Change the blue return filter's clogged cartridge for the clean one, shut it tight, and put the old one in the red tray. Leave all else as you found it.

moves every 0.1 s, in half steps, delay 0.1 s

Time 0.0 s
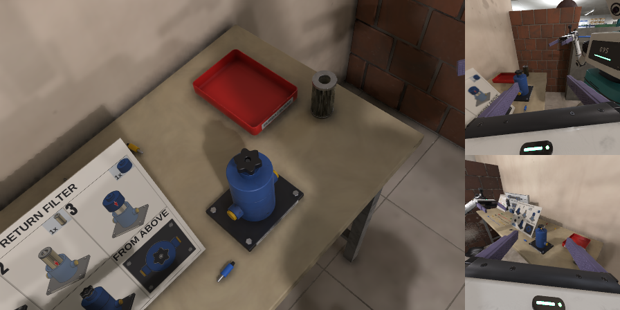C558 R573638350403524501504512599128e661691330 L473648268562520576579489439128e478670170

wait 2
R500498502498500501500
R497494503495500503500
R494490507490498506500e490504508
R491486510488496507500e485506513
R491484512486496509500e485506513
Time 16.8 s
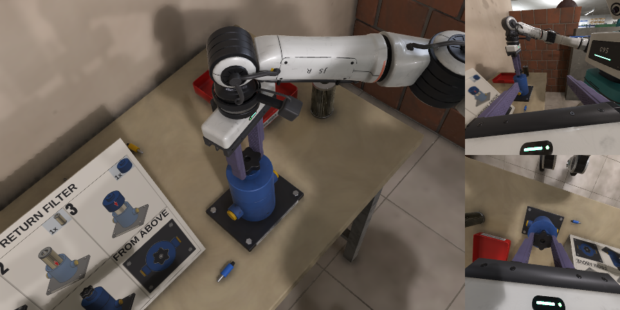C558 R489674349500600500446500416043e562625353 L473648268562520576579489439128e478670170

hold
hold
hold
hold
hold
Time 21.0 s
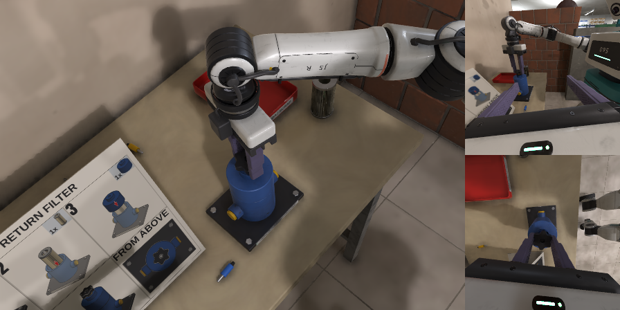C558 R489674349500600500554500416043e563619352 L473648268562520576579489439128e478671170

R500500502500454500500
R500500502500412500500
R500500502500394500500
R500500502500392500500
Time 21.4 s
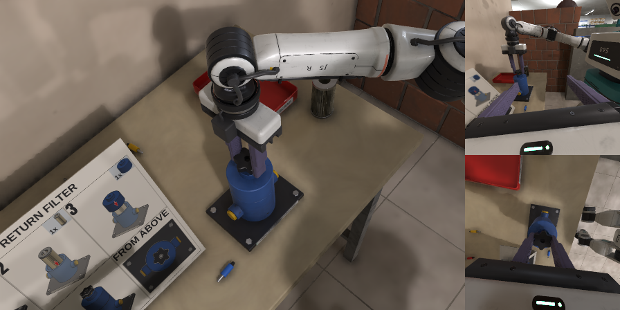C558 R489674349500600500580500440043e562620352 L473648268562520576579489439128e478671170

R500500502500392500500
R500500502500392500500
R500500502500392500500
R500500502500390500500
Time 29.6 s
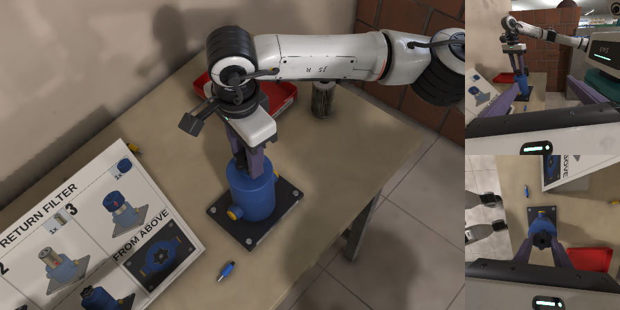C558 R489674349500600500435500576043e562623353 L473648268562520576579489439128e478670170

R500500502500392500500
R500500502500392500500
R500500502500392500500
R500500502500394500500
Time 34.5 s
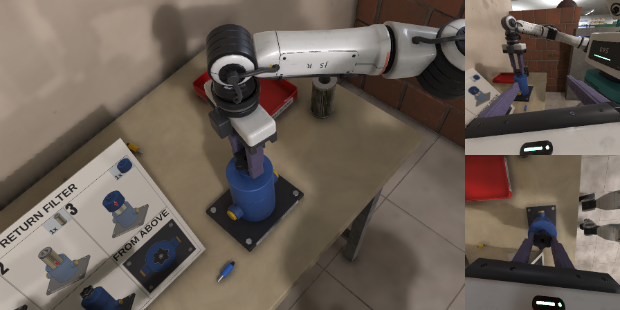C558 R489674349500600500555500416043e563618352 L473648268562520576579489439128e478671170

R500500502502458500500
R500500502502418500500
R500500502500400500500
R500500502500398500500
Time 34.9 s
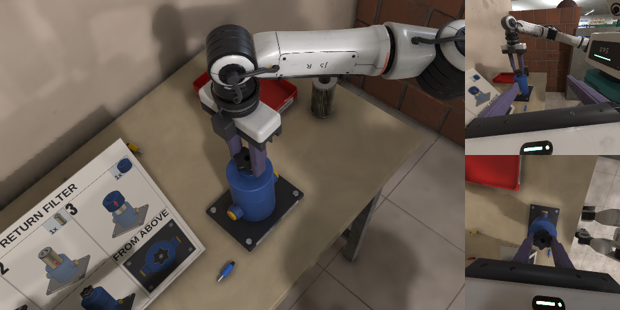C558 R489673349500600500578500438043e563619352 L473648268562520576579489439128e478671170

R500500502500400500500
R500500502500400500500
R500500502500398502500
R500500502500398502500
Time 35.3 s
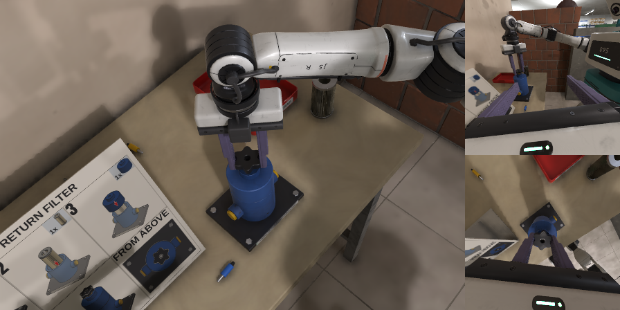C558 R489673349500600500598500521043e562621352 L473648268562520576579489439128e478671170

R500500502500398500500
R500500502500398500500
R500500502500398502500
R500500502500400500500
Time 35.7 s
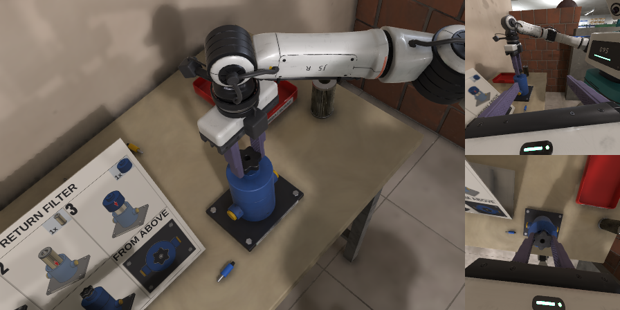C558 R489673349500600500562500578043e562621352 L473648268562520576579489439128e478671170

R500500502500400500500
R500500502500398500500
R500500502500398500500
R500500502500398500500
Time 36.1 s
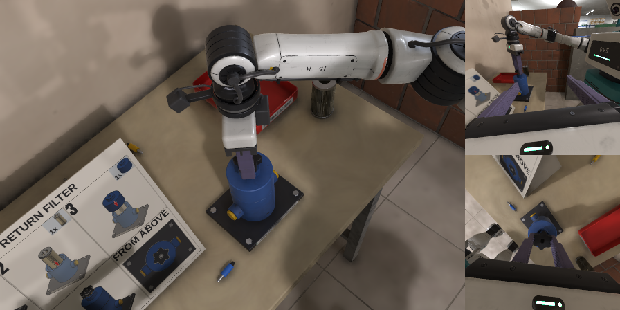C558 R489673349500600500489500599043e562622352 L473648268562520576579489439128e478671170

R500500502500398500500
R500500502500398500500
R500500502500400500500
R500500502500400500500
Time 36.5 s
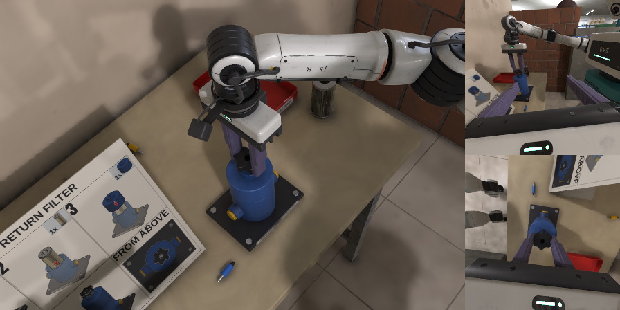C558 R489673349500600500422500562043e562623353 L473648268562520576579489439128e478671170

R500500502500398500500
R500500502500398500500
R500498502500398500500
R500498502500402500500
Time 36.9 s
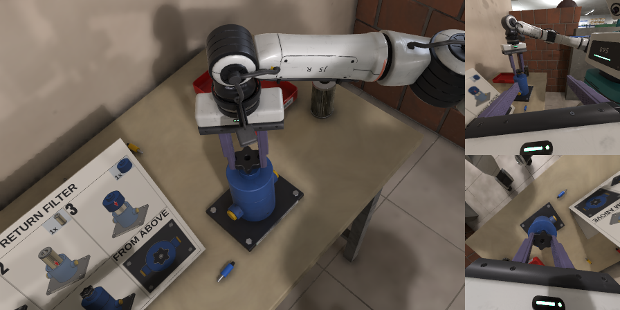C558 R489673349500600500401500489043e562624353 L473648268562520576579489439128e478671170

R500496502500418500500
R500496502502436500500
R500494502502464500500
hold
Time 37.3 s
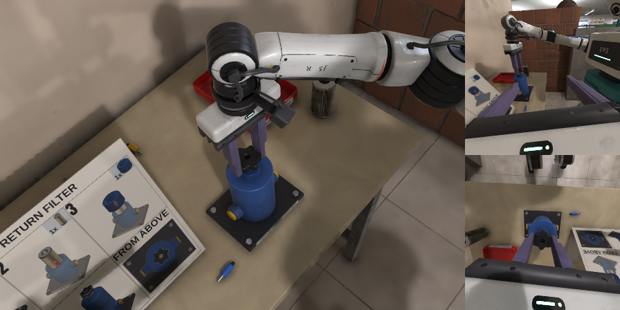C558 R489673349500600500427500432043e562624353 L473648268562520576579489439128e478671170

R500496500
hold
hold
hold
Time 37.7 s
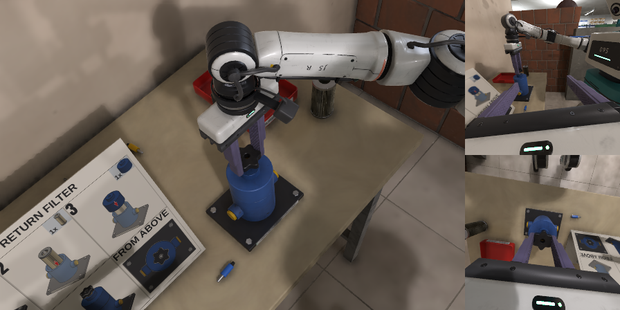C558 R489672349500600500430500429043e562624352 L473648268562520576579489439128e478671170

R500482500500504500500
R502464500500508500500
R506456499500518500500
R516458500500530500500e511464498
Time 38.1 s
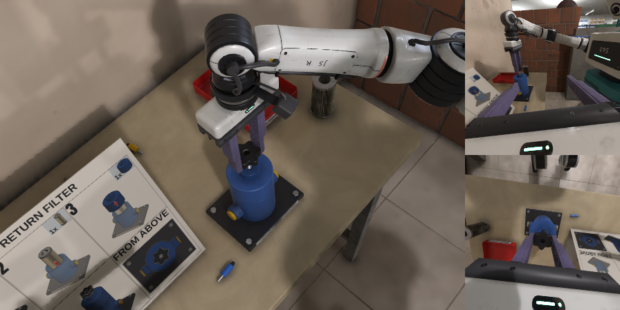C558 R489668349500600500428500431044e561622352 L473648268562520576579489439128e478671170

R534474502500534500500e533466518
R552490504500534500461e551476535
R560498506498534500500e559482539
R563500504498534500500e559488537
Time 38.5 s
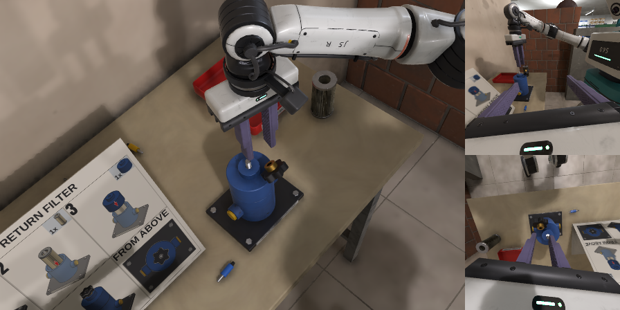C558 R496662350500600501413500450033e568615355 L473648268562520576579489439128e478671170

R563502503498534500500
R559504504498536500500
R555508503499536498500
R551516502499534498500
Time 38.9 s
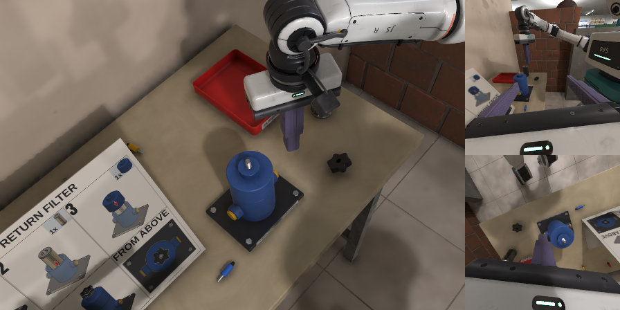C558 R510662350499600500403499476000e582614363 L473648268562520576579489439128e478670170

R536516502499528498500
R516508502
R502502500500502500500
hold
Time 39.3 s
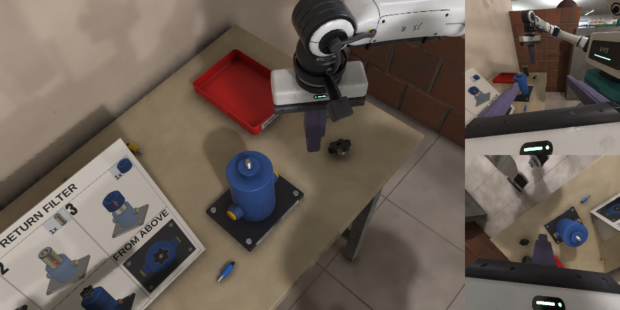C558 R518665351500600500400500495000e589615366 L473648268562520576579489439128e478670170

R500500500
R500500500500500500540
R506510510500508500540
R514524526500522500540
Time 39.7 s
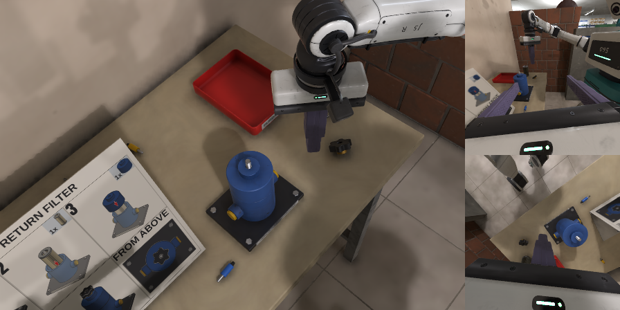C558 R517665351499600500400499496000e589615366 L473648268562520576579489439128e478670170

R522534538500530500540
R525538541500534500540
R525542541500536500540
R525542543500536500534
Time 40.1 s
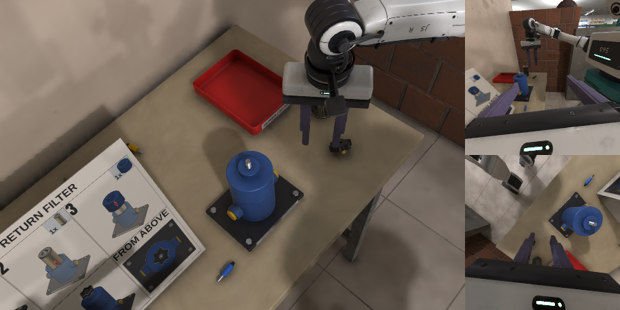C558 R523673359500600500402500520052e595619369 L473648268562520576579489439128e478670170

R527540543500536500500
R527540543500536500500
R525540543500534500500
R525540543500534500500
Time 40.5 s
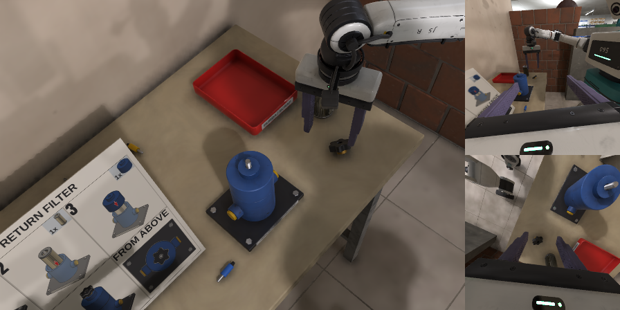C558 R528682369500600500411500546075e602624372 L473648268562520576579489439128e478670170

R525542543500536500500
R527542543500536500500
R523536540500532500500
R519530533500528500500e516504502
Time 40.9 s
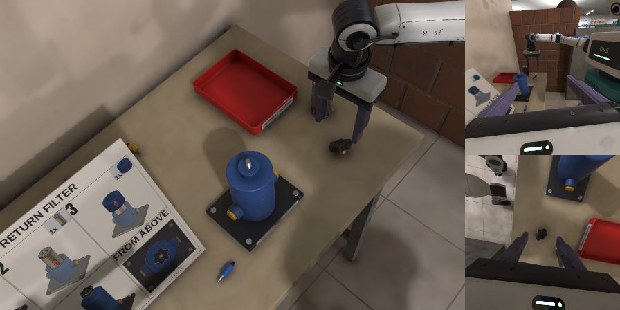C558 R534692378500600500427500568075e609628373 L473648268562520576579489439128e478670170

R512522519500546500500
R504508507500576500500
R501504502500592500500
R500504500500594500500
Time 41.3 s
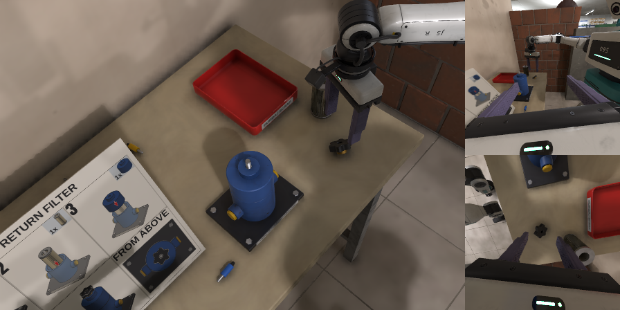C558 R536696382500600499473500596075e611630373 L473648268562520576579489439128e478670170

R500504500500594500500
R500504500500596498500e496494499
R500504500500596498500
R498502500500594500500
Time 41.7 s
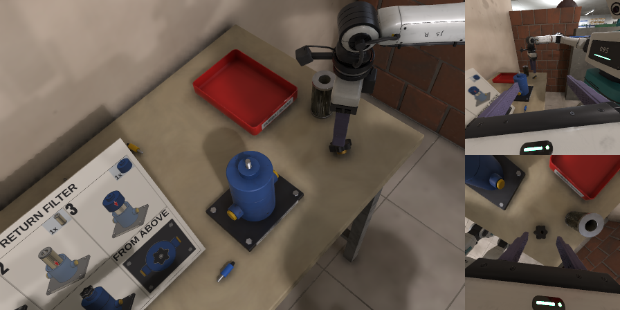C558 R537697382500600500537500593075e611629373 L473648268562520576579489439128e478670170

R500504500500594500500
R500504500500594500500
R500504498497576497500e496496499
R501506496489550495500
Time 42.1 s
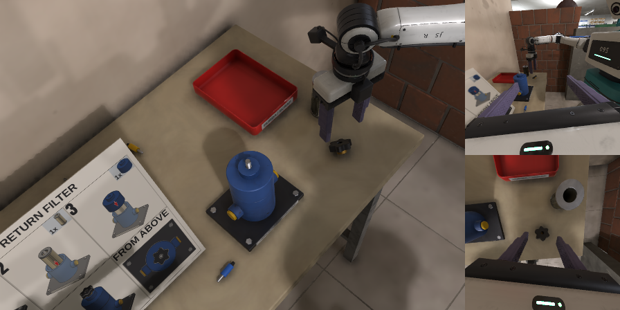C558 R536697382500600499588500547075e611629373 L473648268562520576579489439128e478670170

R501504496489526495500
hold
hold
R500520498500502500500
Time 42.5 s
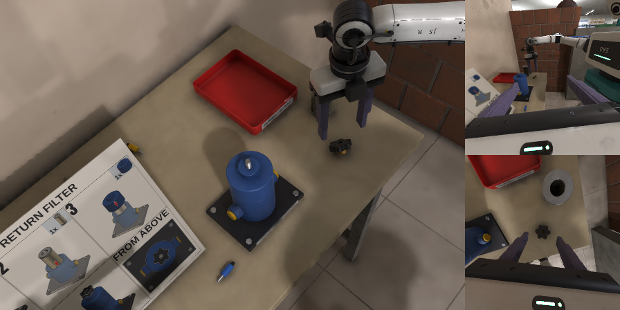C558 R537698381502600493595500531075e609629373 L473648268562520576579489439128e478670170

R501542496500506500500
R503552497500508500500
R501548496500508500500
R500540498
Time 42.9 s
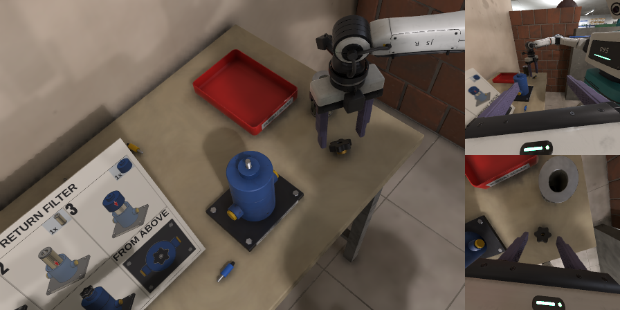C558 R537708381502600493597500525075e609633374 L473648268562520576579489439128e478670170

R500532500
R500526500
R500524500
R500514500
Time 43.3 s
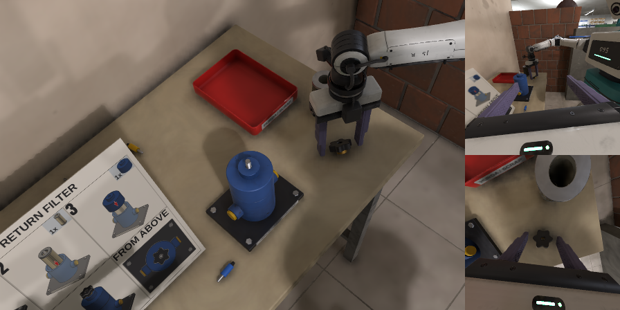C558 R537714380502600493597500525075e609635374 L473648268562520576579489439128e478670170

hold
hold
R500500500502502500460
R500500500500502500460
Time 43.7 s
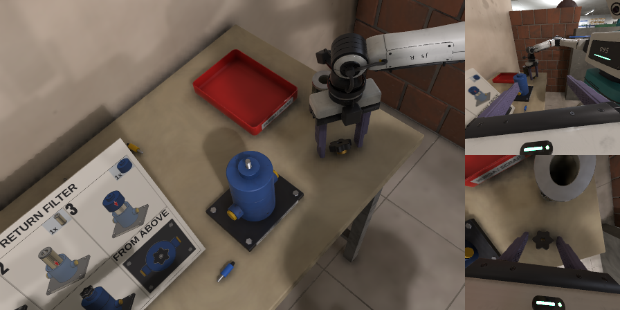C558 R537715380502600493597500525075e609635374 L473648268562520576579489439128e478670170

R500500500500500500460
hold
R500500500500500500460
R500500500500500500460
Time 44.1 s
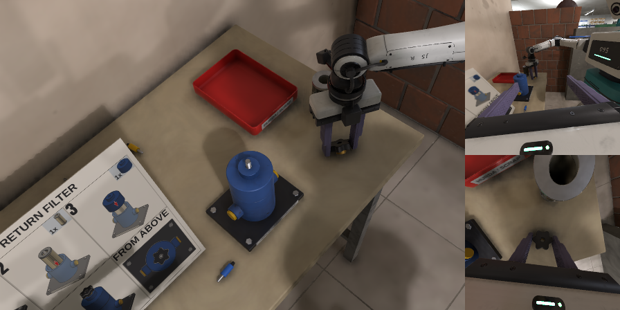C558 R537715380502600493597500524051e609635374 L473648268562520576579489439128e478670170

R500500500500500500490
R500500500500500500490
R500500500500500500490
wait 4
R500482498501498502500
R500466498503496503500e513482499
R499470498513492505500e513480499
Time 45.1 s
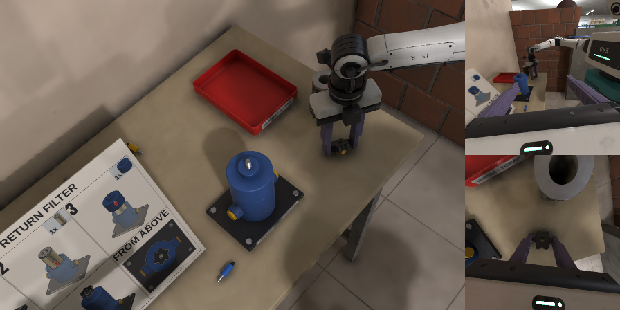C558 R537714380501600494597500525051e610635374 L473648268562520576579489439128e478670170

R497484495520488509500
R496494493524486512500
R498500491526486512500
R496502491526484512500
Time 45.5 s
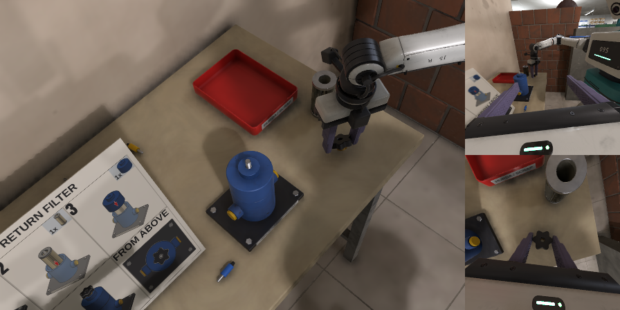C558 R536709379495600508594502533051e614632374 L473648268562520576579489439128e478670170

R496500493525484514500
R496500493523484514500
R496502491524484512500
R496504491526486512500
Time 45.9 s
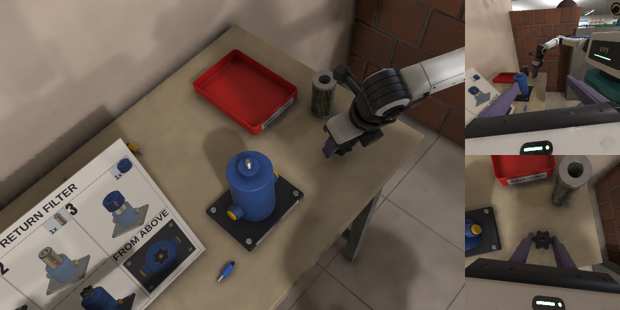C558 R535709377483595526589504545051e620633374 L473648268562520576579489439128e478670170

R494502490525486514500
R496502491526484512500
R497504493526484512500
R497510495519490508500
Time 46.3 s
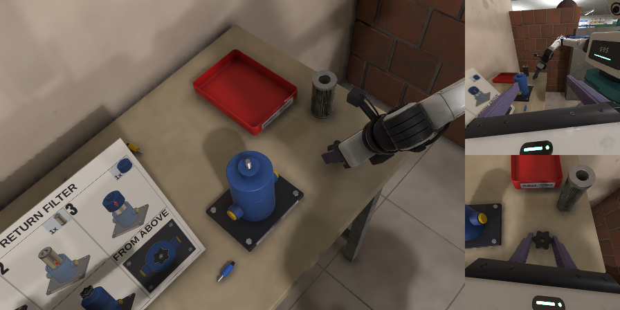C558 R534710375470586542583502556051e623635373 L473648268562520576579489439128e478670170

R497518495509494504500
R499520498
R500520498502498500524e496502501
R500514500e496500501
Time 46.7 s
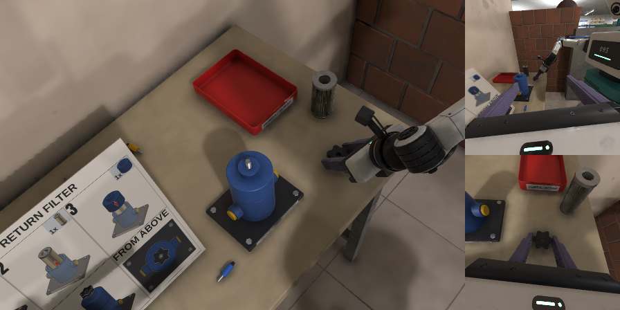C558 R534713374464580548579500561051e623638373 L473648268562520576579489439128e478670170

Re496500499
hold
hold
hold
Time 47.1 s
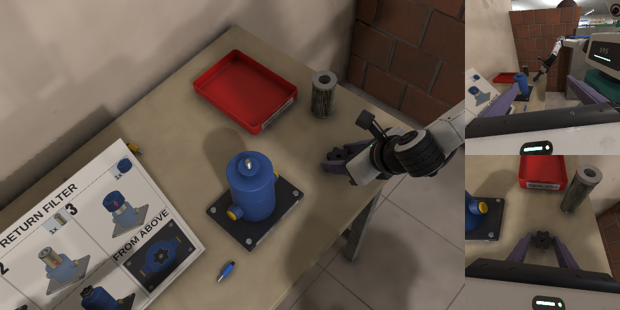C558 R534715374463580548579499561069e623638373 L473648268562520576579489439128e478671170

hold
hold
R498478500
R498450500500500500538
R496422499500496500500
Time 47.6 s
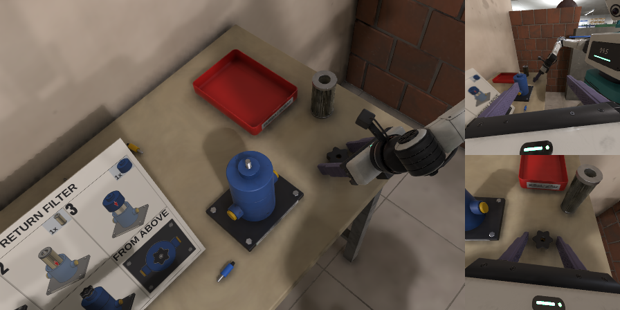C558 R534713374463580548579500561075e623637373 L473648268562520576579489439128e478671170

R493406496500492500500
R486402490500486502500e518468492
R479402485501480502500
R468404478502478500500
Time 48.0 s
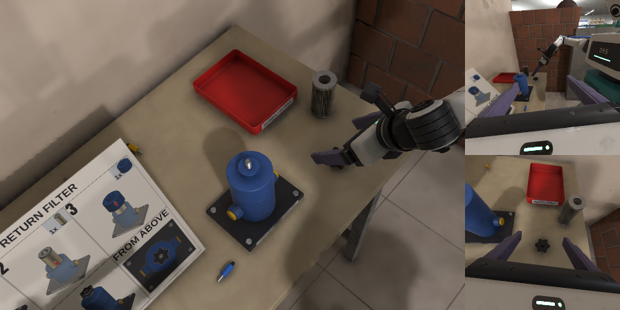C558 R532693373459579545575501566112e628632372 L473648268562520576579489439128e478671170

R457414471502476500500
R442434460501474502500
R428454450501474502500
R417476441501476502500e427464497
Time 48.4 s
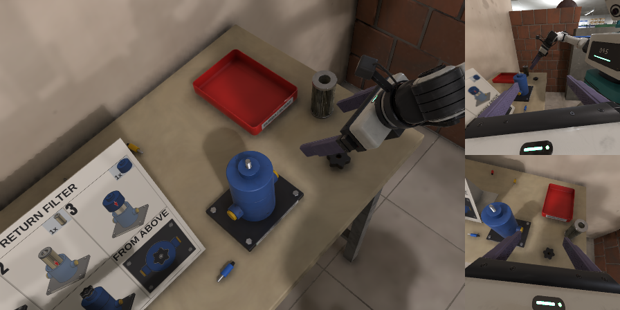C558 R520674365450578537559500581112e620623372 L473648268562520576579489439128e478671170

R414492439501478502500e421468494
R415498441501480502500e422480492
R420506446500480502500e428492491
R431522463500484502500e438502492
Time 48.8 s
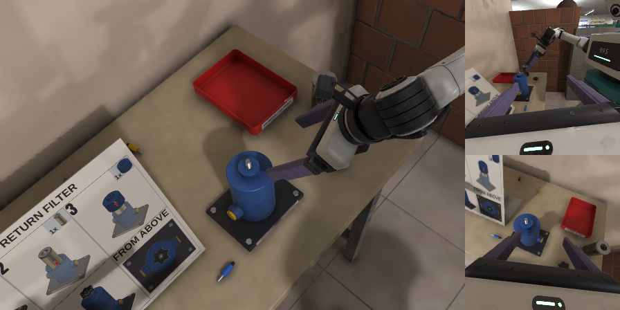C558 R504671353444578530547499588112e607618370 L473648268562520576579489439128e478671170

R443540482500490502500e450512494
R454552502
R464556512
R474550512
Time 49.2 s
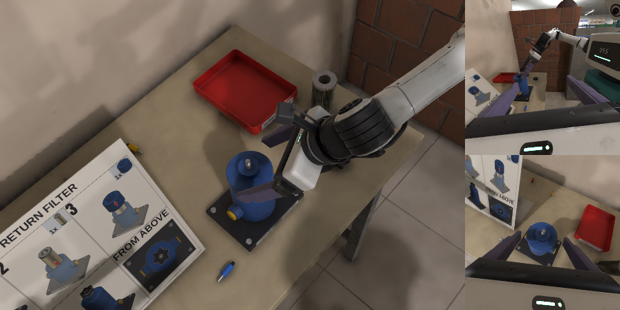C558 R489681349442577525539500592112e593622369 L473648268562520576579489439128e478671170

R481538510
R490520506
R498506501
R500500500
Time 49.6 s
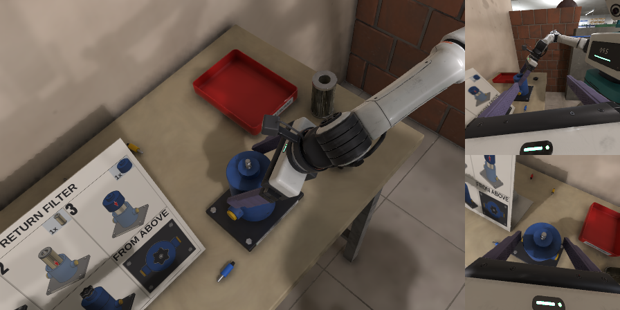C558 R486688351442577525539500592112e591625369 L473648268562520576579489439128e478671170

R500500500502500500460
R500500500500500500460
R500500500500500500460
hold
